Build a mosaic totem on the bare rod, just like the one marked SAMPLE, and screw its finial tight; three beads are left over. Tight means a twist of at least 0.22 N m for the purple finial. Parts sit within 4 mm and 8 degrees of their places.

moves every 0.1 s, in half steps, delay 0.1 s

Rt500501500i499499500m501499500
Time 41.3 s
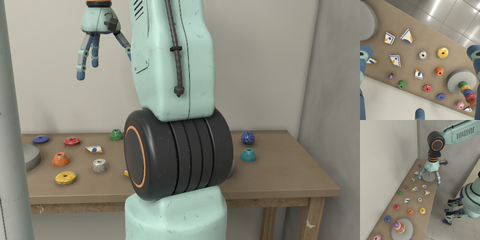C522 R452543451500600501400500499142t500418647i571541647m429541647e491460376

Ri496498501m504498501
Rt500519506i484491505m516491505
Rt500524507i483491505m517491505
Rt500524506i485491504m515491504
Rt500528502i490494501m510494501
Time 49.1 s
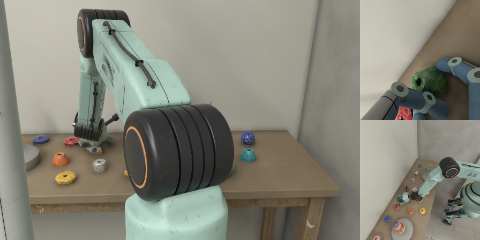C522 R423620522483546587509589455054t500529602i534517646m466516646e460519426

Ri499514501m498516501
Ri500515501m497516501
R500514498498500499500
R500518498496500499500
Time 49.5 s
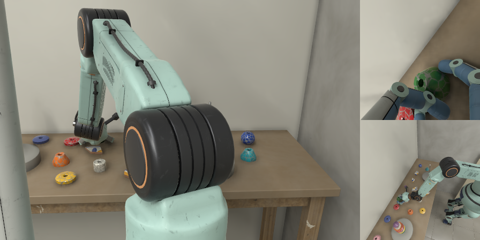C522 R423619522483546587509589455056t500529602i534520647m466520647e460519426

hold
Ri501499500m501500500
Ri501499499
hold
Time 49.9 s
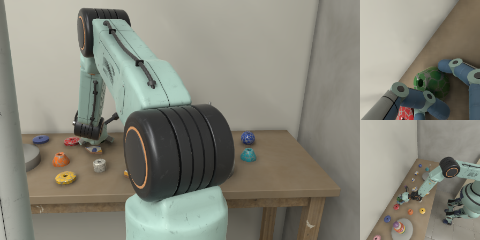C522 R423620522483547587509588454053t500529602i534516646m466515646e460519426

Ri491499500m509499501
Ri491500502m508500502
Ri492500503
Ri495503502m505503501
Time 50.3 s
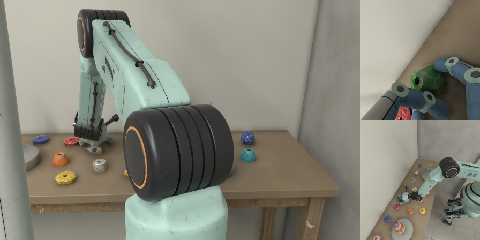C522 R423620521483547586509588453049t500529602i532513648m468512648e460520426

Ri496504501m505504501
hold
Ri496505500
hold
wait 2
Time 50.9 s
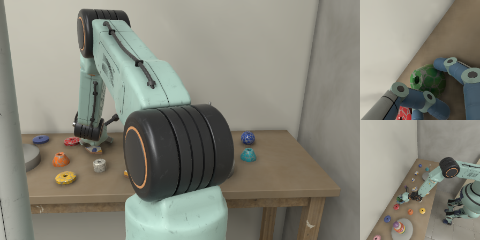C522 R423620521483547587509588454049t500529602i532513648m469512649e460520426

R500504502
R500500502500500498500
R500500500
hold
R500502500m506501500
Rm507501500
Ri491498498m509499497
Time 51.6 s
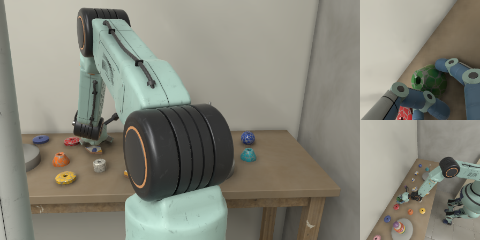C522 R423620522483547587509588454050t500529602i532516649m468514650e460519426

Ri489497500m513497499
Rm514500499
hold
hold
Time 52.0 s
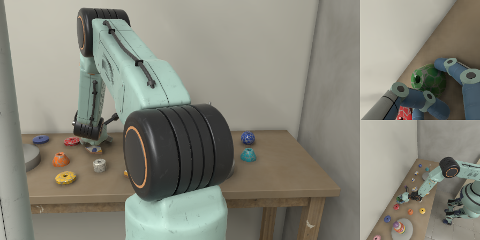C522 R423620522484548586509588453049t500529602i533514651m470513651e460519426

hold
Rm512501498
Ri488499498
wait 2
R500492502
R502478500
R511456495500504500500
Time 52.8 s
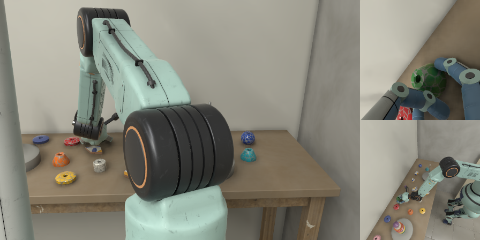C522 R423619522484548586509588453049t500529602i533515651m470515651e460517426

R526438488500510500500
R552428475500518498500
R577424461500524498500
R593426452500530498500
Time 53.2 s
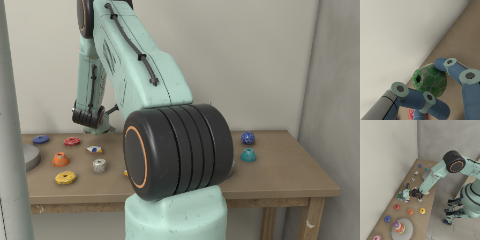C522 R432605517492548587505588452050t500529602i533515651m470516651e465502420

R602430446499536496500
R606432443499538496500
R604434444499538496500
R606434445501538494500
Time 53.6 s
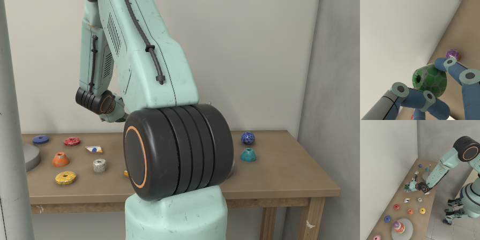C522 R455590505515548586494588452050t500529602i533515651m470516651e472485410

R606434443501540494500
R605434441501540496500
R607432439501542498500
R605434439501542498500
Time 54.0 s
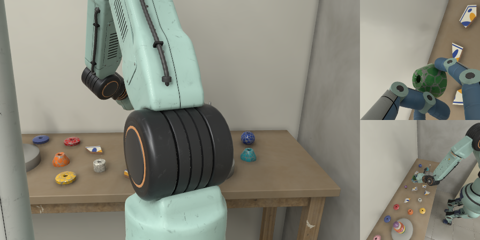C522 R478575492540547579483588456050t500529602i533515651m470516651e479473399

R602436438501544498500
R594444440500542500500
R585454444500540502500
R564474458500530500500
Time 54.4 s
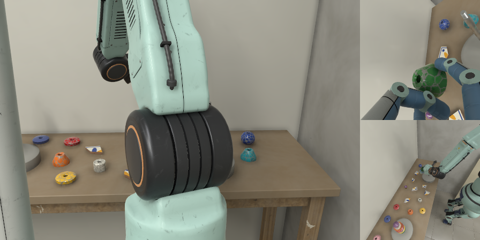C522 R500563478561547564470588463050t500529602i533515651m470516651e487465388

R538490472500520500500
R518498487
hold
hold
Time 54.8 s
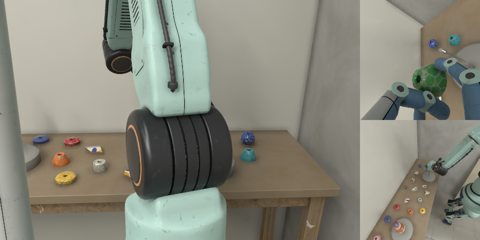C522 R508560473568547556466588468050t500529602i533515651m470516651e488464387

hold
R515498501502502500500
R531496499504502499500
R543494498504500499500
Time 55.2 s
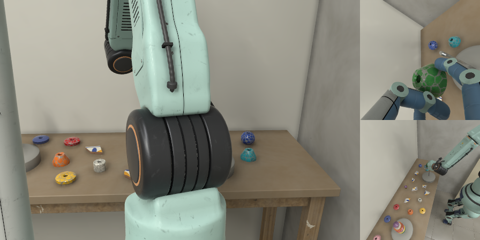C522 R511560473569546556466589469050t500529602i533515651m470516651e489464387

R549492496504500499500
R550492496503500497500
R549492496503500497500
R539494499504500499500
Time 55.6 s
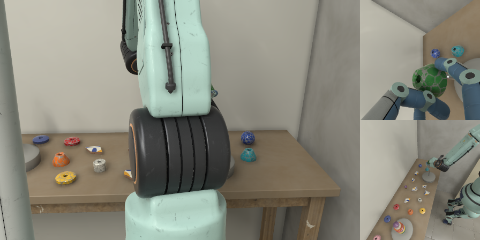C522 R522558472569544557467590471050t500529602i533515651m470516651e493463385

R528496497
R516498498
hold
hold
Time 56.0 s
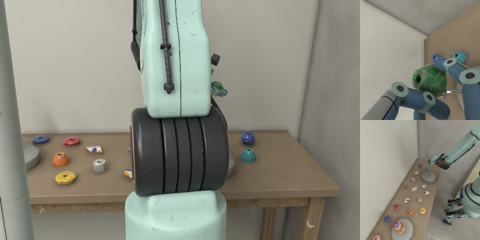C522 R526558472569543558467590472050t500529602i533515651m470516651e495462384

hold
R491508498504500501500
R484518496507500504500
R482524494505500505500
R486524493503500503500
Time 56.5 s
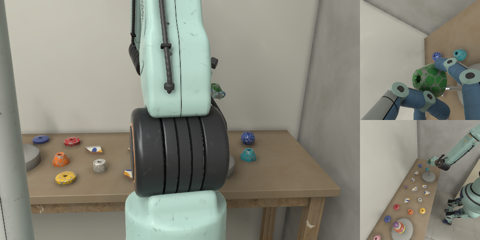C522 R524560471568542559465590475050t500529602i533515651m470516651e494463386

R493524496502498501500
R498524499
R500534500
R500546500
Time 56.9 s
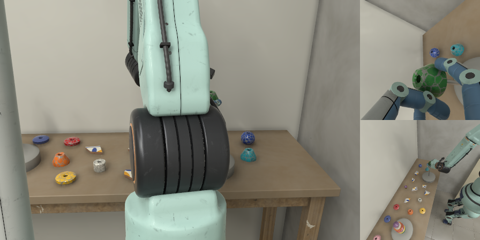C522 R523566471568542561465591476050t500529602i533515651m470516651e492466391

R500564500
R500578500
R500586500
R500588500
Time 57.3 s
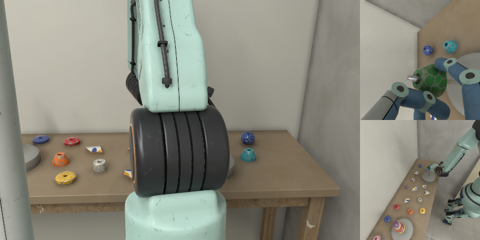C522 R523581471568542561465591476050t500529602i533515651m470516651e489476405

R500588498
R500586498
R501574498
R501560498
